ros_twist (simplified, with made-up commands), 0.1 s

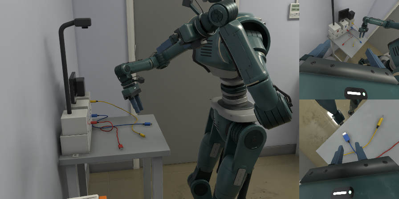R 373 -203 83, -34 21 -92, 51 86 1, 37. L 316 280 447, 45 -74 -50, -84 -54 3, 110. Base. Camera 554 1237 576, -15 -94 -29, -99 17 -2

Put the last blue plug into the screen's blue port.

right_twist: {linear: {x: -0.053, y: 0.012, z: -0.090}, angular: {x: 0.00, y: 0.00, z: 0.61}}
right_gripper: {position: 0.037}
left_twist: {linear: {x: 0.000, y: 0.000, z: 0.000}, angular: {x: 0.00, y: 0.00, z: 0.00}}
left_gripper: {position: 0.110}
cmd_vel: {linear: {x: 0.000, y: 0.000}, angular: {z: 0.00}}
